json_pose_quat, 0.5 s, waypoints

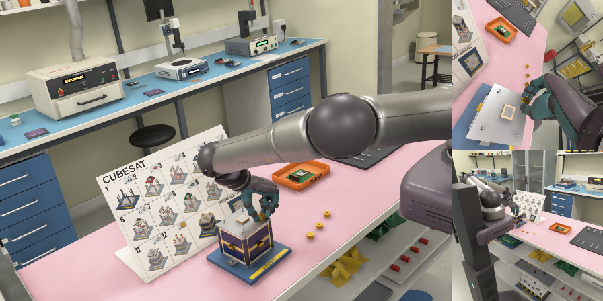R 467 239 987, 0 0 -100, -9 -100 0, 12, tips 15 34 124, 24 61 125, 6 61 125, -10 40 64, -21 39 58. Base. Camera -223 833 1585, 73 -55 -41, -64 -75 -14
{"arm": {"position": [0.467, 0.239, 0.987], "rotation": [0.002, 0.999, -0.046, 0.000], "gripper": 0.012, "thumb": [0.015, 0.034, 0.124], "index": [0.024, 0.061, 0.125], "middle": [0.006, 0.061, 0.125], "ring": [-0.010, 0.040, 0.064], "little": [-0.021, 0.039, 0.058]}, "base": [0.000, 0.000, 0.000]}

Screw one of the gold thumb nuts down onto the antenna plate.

{"arm": {"position": [0.469, 0.238, 0.987], "rotation": [-0.001, 0.863, -0.505, -0.001], "gripper": 0.000, "thumb": [0.018, 0.056, 0.115], "index": [0.022, 0.049, 0.121], "middle": [0.005, 0.050, 0.121], "ring": [-0.010, 0.040, 0.058], "little": [-0.021, 0.040, 0.054]}}
